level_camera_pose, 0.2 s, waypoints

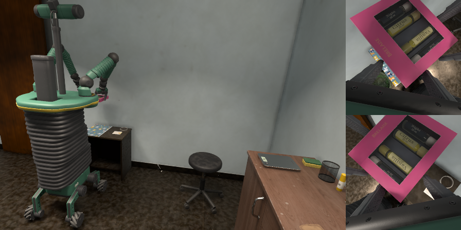R -731 536 2084, -29 91 30, 71 -1 70, 95. L -863 535 2103, 37 90 22, 50 0 -87, 97. Base. Camera 1453, 2 30 95, 100 -6 0
R317634771471591530571499570095 L284634776537590522550500413097 B500500500

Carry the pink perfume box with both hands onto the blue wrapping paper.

R317634771470590531571500571094 L285634776537590521549500413096
